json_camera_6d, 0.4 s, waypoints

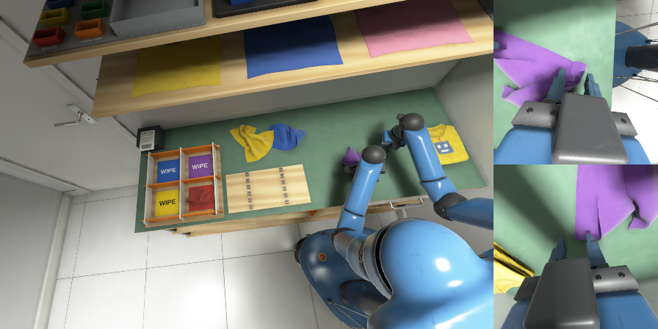R 629 -76 1043, 9 34 94, -99 -9 13, 40. L 542 56 989, 41 39 82, -17 92 -36, 38. Base. Camera 1044, -11 -38 -92
{"right": {"position": [0.629, -0.076, 1.043], "rotation": [-0.133, 0.935, -0.329, -0.987, -0.095, 0.130], "gripper": 0.040}, "left": {"position": [0.542, 0.056, 0.989], "rotation": [0.897, -0.010, -0.442, -0.166, 0.919, -0.357], "gripper": 0.038}, "base": [0.000, 0.000, 0.000]}

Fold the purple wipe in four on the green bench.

{"right": {"position": [0.623, -0.074, 1.049], "rotation": [0.038, 0.924, -0.381, -0.994, 0.075, 0.082], "gripper": 0.037}, "left": {"position": [0.561, 0.069, 0.990], "rotation": [0.891, 0.063, -0.450, -0.238, 0.908, -0.344], "gripper": 0.038}, "base": [0.000, 0.000, 0.000]}
